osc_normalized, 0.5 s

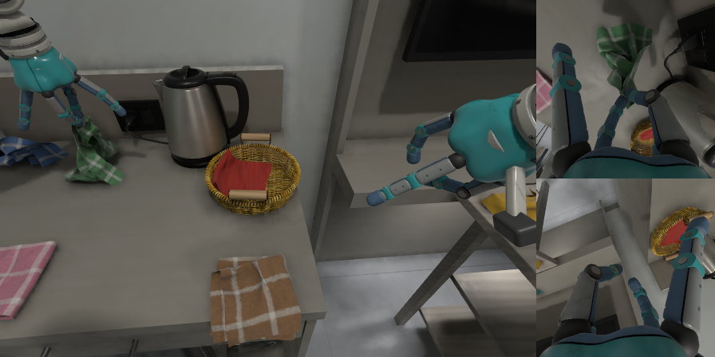R 450 -120 316, 50 30 -82, 55 62 56, 16, tips 0 -15 123, 91 0 113, 0 14 123, -96 0 108. L 504 461 290, 16 5 -99, 85 51 16, 0, tips 0 9 124, 85 0 117, 0 -4 123, -76 0 122. Base. Head 13 41. Camera 158 18 522, 73 16 -66, 22 -98 0

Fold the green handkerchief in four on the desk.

[0.004, -0.001, 0.007, 0.000, 0.000, 0.000, 0.74, 0.000, 0.000, 0.000, 0.000, 0.000, 0.000, 0.000, 0.000, 0.000, 0.000, 0.000, 0.000, 0.000, -0.001, 0.063, 0.000, 0.000, 0.000, 1.00, 0.000, 0.000, 0.000, 0.000, 0.000, 0.000, 0.000, 0.000, 0.000, 0.000, 0.000, 0.000, 0.000, 0.000, 0.000, 0.000, 0.000]
